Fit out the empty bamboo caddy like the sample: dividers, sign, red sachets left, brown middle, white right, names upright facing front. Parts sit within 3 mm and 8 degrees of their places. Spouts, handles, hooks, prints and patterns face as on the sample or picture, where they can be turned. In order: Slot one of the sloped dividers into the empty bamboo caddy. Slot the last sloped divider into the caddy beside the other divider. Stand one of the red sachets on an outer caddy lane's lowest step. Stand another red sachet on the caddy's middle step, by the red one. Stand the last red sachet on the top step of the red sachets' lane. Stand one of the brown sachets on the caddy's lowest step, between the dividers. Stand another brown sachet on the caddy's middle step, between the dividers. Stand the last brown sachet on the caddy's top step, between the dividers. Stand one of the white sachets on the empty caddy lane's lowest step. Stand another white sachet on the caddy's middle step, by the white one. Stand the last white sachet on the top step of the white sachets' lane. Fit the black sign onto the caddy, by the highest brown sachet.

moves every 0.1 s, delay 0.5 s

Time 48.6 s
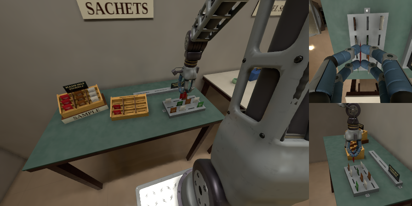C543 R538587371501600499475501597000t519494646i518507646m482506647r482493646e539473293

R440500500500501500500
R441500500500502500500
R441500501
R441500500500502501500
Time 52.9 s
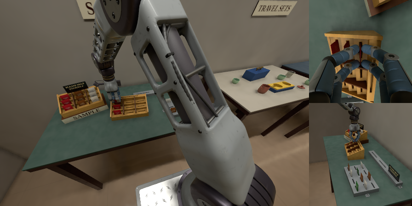C543 R440607375500600501482499598007t519489646i518512647m482511647r482489647e494495313

R540484503500514500500
R551491504500525500500
R554494504500534500500
R553498504500540500500
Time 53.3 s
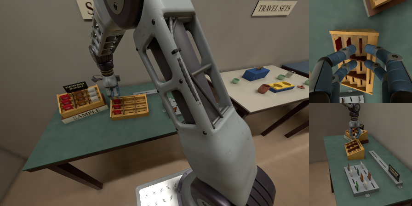C543 R442597375500600501483499599016t519484646i518516647m482516647r482485647e497492310

R551499504499542500500
R549500504499543500500
R550500504499543499500
R549500504500543499500
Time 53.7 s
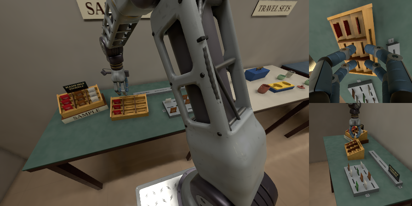C543 R460592376500600502514499599016t519484646i518516647m482516647r482484647e508485307

R549500505500543500500
R549500504500543500500
R550500504500543500500
R549500504500543500500
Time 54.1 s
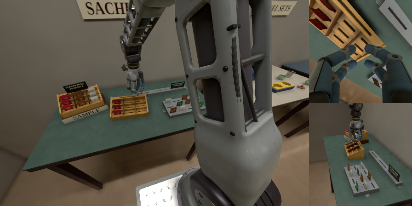C543 R480592377500600500566499575016t519484646i518516647m482516647r482484647e517481305

R550500504500543500500
R549501504499543500500
R550500503500543499500
R549499504500543499500
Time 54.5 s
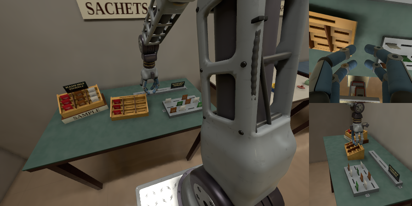C543 R500592379501600500597499524016t519484646i518516647m482516647r482484647e526478303

R549500504500543500500
R550501504500543500500
R551501503500542500500
R553503504500539500500
